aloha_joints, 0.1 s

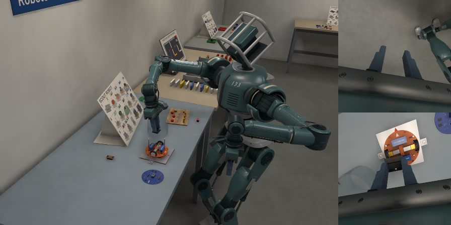R joints 100 26 -102 85 -69 80 -74, 484 -72 994, -13 16 -98, 77 64 0, 29. L joints 118 83 -112 118 -84 94 -2, 357 379 1022, -1 0 -100, -60 -80 1, 37. Torso joints 411. Base. Camera 1040 1164 1819, -40 -78 -48, -90 43 4
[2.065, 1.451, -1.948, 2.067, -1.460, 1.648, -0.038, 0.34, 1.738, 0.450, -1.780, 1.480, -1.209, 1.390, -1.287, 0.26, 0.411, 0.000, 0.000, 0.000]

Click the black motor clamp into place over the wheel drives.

[2.066, 1.450, -1.948, 2.068, -1.459, 1.648, -0.036, 0.34, 1.687, 0.369, -1.783, 1.394, -1.237, 1.372, -1.365, 0.00, 0.411, 0.000, 0.000, 0.000]
